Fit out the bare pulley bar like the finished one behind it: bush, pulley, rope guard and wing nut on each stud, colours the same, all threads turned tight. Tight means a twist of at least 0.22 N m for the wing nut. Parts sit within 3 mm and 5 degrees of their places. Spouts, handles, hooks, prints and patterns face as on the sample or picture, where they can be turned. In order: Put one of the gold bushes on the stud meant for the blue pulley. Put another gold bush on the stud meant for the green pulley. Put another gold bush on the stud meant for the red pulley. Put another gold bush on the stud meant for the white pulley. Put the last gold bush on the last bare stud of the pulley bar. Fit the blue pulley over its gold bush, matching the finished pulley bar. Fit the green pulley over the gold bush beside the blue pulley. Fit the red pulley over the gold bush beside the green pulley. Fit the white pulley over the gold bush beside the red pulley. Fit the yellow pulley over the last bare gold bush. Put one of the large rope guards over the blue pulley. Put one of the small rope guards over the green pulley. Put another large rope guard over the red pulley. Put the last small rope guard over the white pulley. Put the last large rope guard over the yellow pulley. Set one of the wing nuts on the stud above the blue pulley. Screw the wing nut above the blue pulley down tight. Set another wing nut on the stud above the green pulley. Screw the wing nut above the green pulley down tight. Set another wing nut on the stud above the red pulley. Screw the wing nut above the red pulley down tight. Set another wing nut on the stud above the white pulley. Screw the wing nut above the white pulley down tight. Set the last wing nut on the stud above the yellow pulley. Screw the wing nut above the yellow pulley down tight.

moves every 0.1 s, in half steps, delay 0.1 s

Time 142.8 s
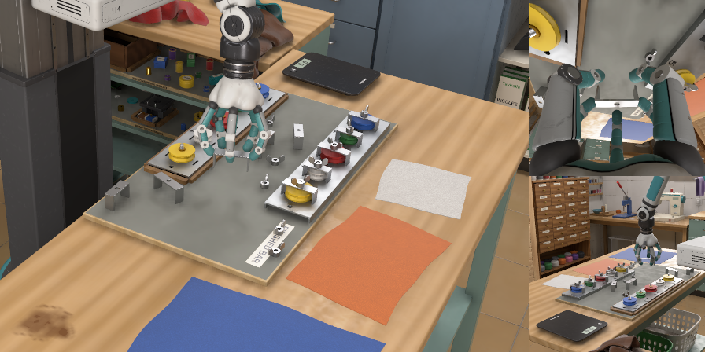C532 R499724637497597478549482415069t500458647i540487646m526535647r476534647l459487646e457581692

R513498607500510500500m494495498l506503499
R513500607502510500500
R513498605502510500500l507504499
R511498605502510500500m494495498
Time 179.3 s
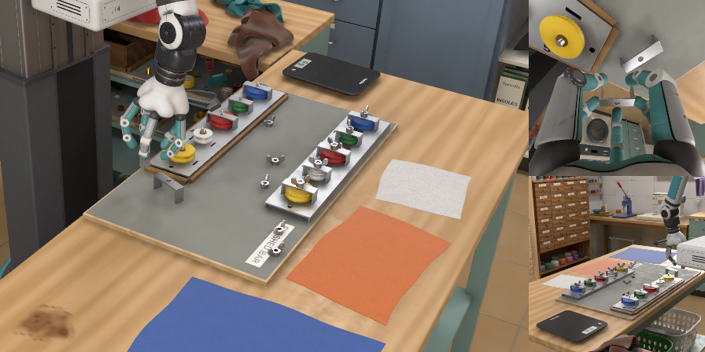C532 R460725636478597494436481426055t500465647i533489646m522529647r480528646l465489647e445577687

R552498595502444498500m495496498
R553500597502444500500l506503498
R551500597502442500500m495496498
R550504593502442498500
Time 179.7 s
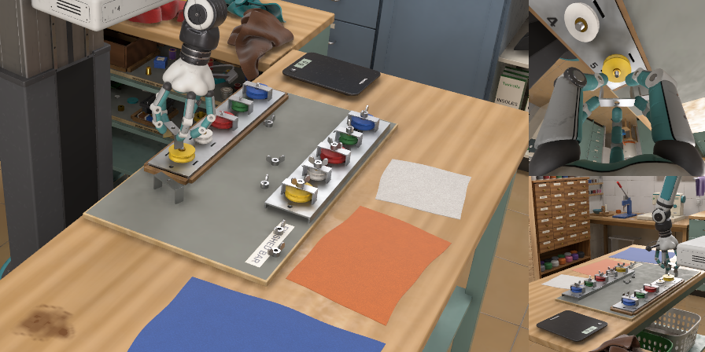C532 R472725657482597486472482406054t500465647i533489646m522529647r480528646l465489647e450573699

R545516586502446498500m494495498l506504498
R540528572502452498500l507504498
R525534546502464500500
R508532521502478500500
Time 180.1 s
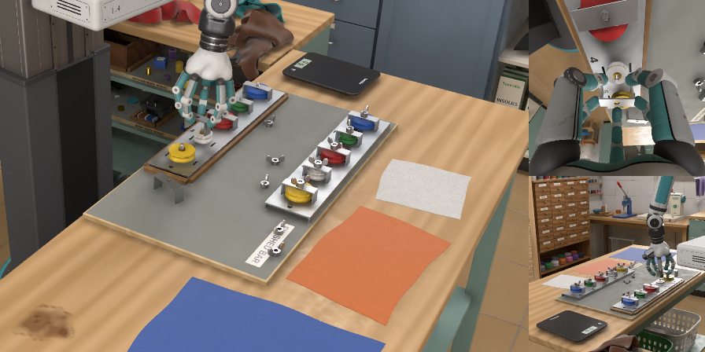C532 R482730674489598481510482402054t500465647i533489646m521529647r480528646l466488647e457575705

R499520506502490498500l507504498
hold
Rm493494498l508505498
R498498498
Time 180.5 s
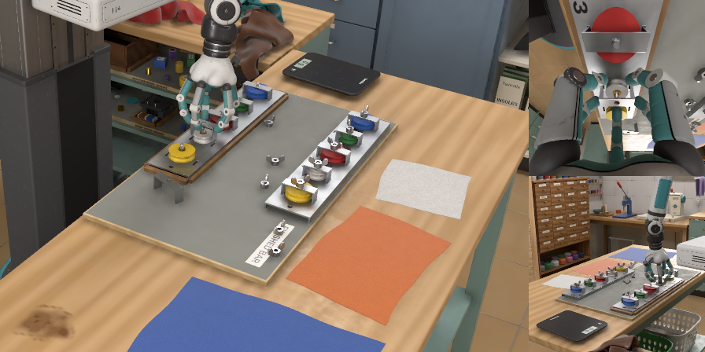C532 R482733675491598481517483403054t500465647i533489646m522529647r480528646l466489647e459576704

hold
R498500498
R496502500l508505497
R496506500m492494497
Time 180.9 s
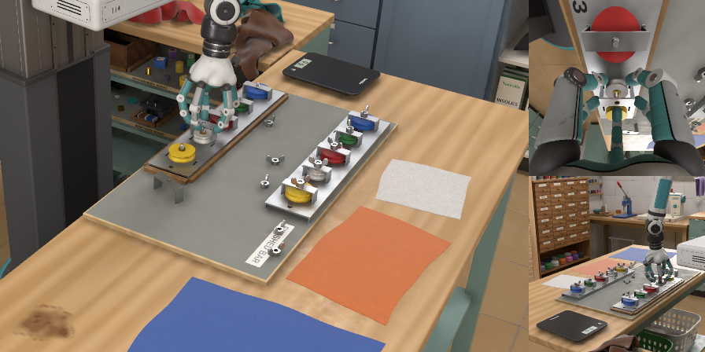C532 R483734675491598481516483403054t500465647i533489646m521529647r480528646l466489647e459576704

R496510500l509505497
R498510500
R498510498m492493496
R498508500
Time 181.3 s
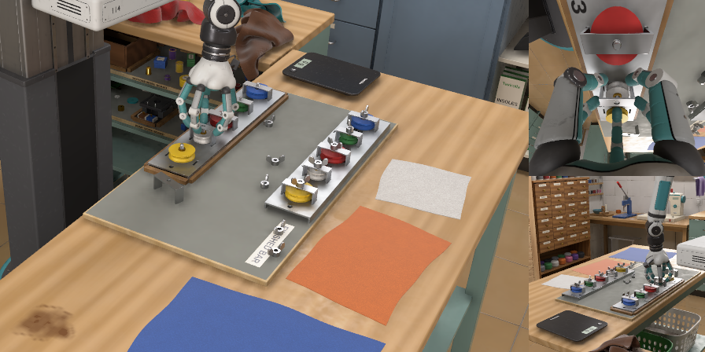C532 R482736675491598481517483403054t500465647i533489646m521529647r480528646l466489647e461578703

R498504500l509505496
Rm492492496
Rm492491496
Rl510505497
R498498500m493491496
R498488500m493490496
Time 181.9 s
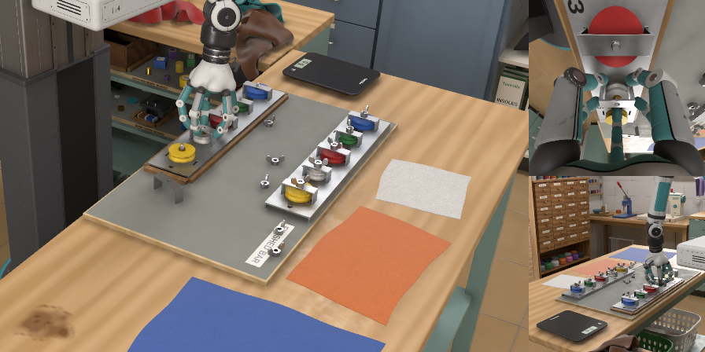C532 R483737675491598481516483403054t500465647i533489646m520530647r480528646l466489646e462578703

R498480500
R496484500
Rl511506496
Rm491492496
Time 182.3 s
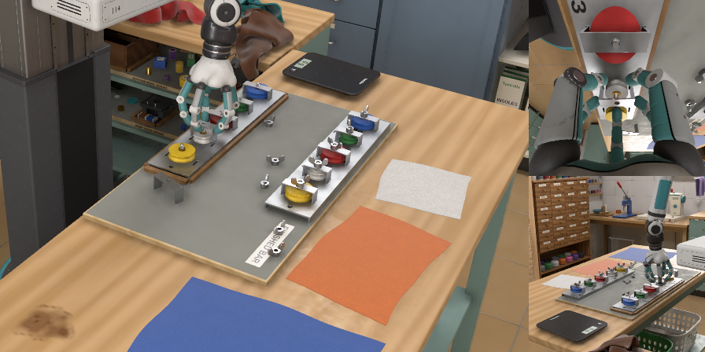C532 R482734675491598481517483403054t500465647i533489646m522528646r480528646l466489647e460576704

Rm490492496
R498498500
hold
R496498500498500500500
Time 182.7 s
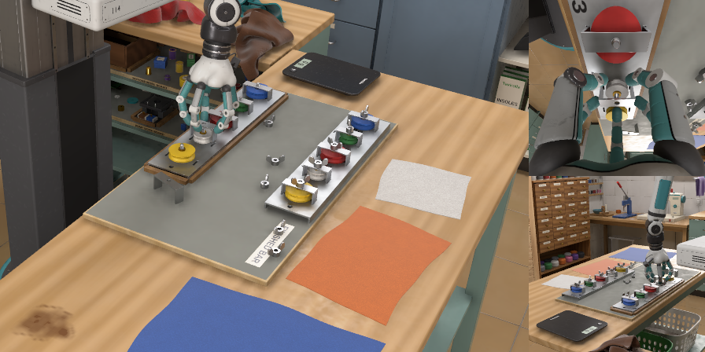C532 R483734675491598481516483403054t500465647i533489646m522528646r480528646l466489647e460576704

R496502500494500501500m489492497l511506496
R498506502492500501500
R498508502l512506496
R496508500
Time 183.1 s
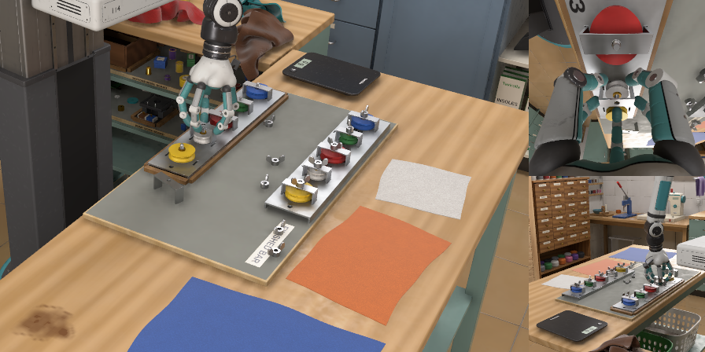C532 R482735675490597478517479404054t500465647i533489646m521529647r480528646l466488647e462577704

R496508498m489491495l512507496
R496510500
hold
hold
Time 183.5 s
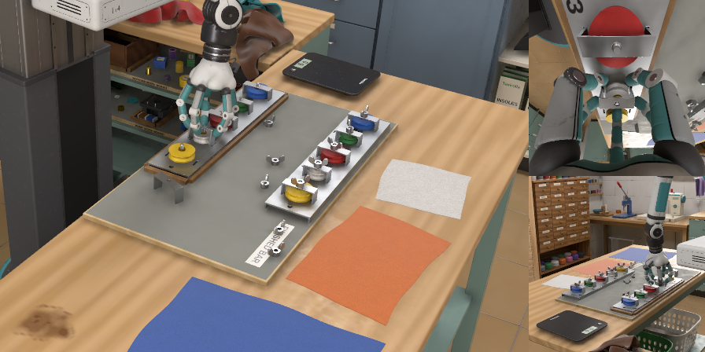C532 R482737675490597477516479404054t500465647i533489646m520529647r480528646l466489647e463578704

hold
R498496498504498500500l513507495
R498490498
R496488498504500498500m490489495l513507495
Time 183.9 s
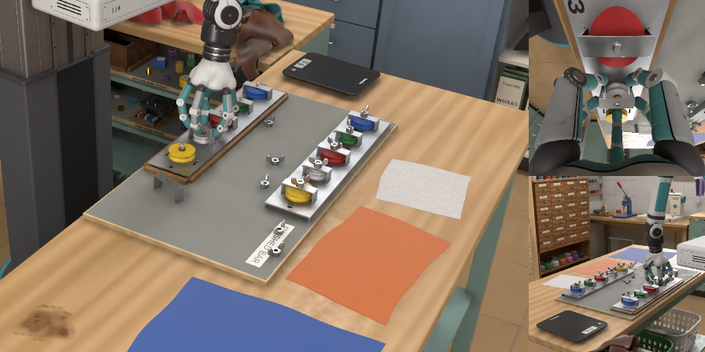C532 R483736675490597478517480403054t500465647i533489646m521529647r480528646l466489647e462578704

R496486496504500500500
R493490493504498500500
R493498489m489490494
R493508493502500500500
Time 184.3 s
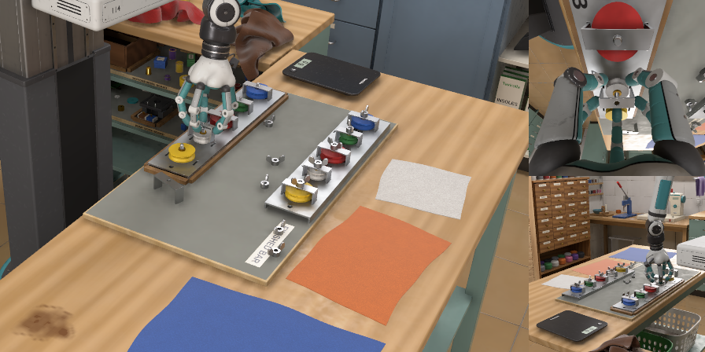C532 R482734674491598481518483403054t500465647i533489646m521528647r480528646l466489647e460577703

R498516496
R498512500
R498502500m489491495l514508495
R498492500l514509495
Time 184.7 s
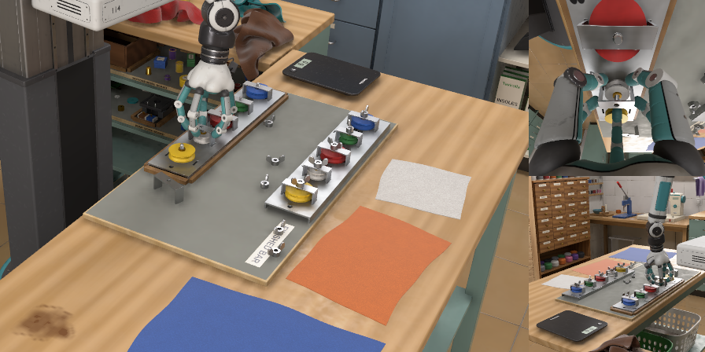C532 R482736673491598481518483403053t500465647i533489646m521528646r480528646l466488647e461578702

R498484500
R503484508l514509494
R505492513m488491496
R503498512
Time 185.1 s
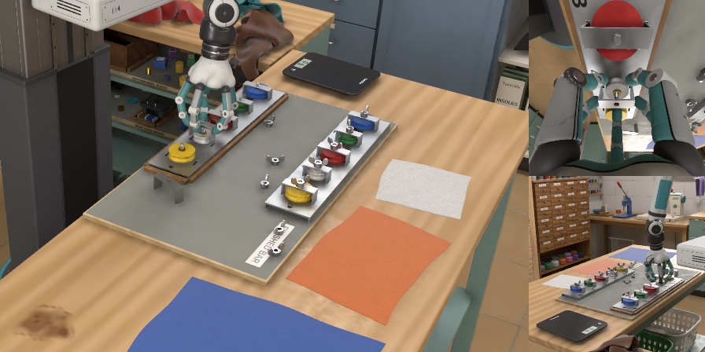C532 R483734675491598481518483403054t500465647i533489646m521528646r480528646l466488647e460576704

Rl514509494
R498498500l514509494
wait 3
R496498498m488489494
hold
